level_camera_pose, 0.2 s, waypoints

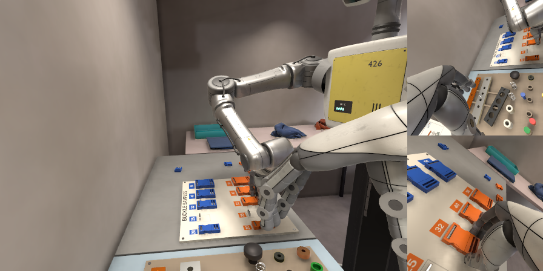R 176 400 679, -1 100 -1, -6 1 100, 33, tips 14 25 134, 25 74 135, 6 75 135, -11 47 60. L 133 159 194, 0 100 0, 74 0 -67, 104, tips 9 10 133, 25 -112 135, 6 -113 135, -11 -113 131. Base. Camera 1224, -1 23 97, 100 4 0
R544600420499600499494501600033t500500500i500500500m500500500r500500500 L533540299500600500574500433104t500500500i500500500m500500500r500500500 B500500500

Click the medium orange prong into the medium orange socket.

R544600420499600499494501600022t500499500i500499500m500499500
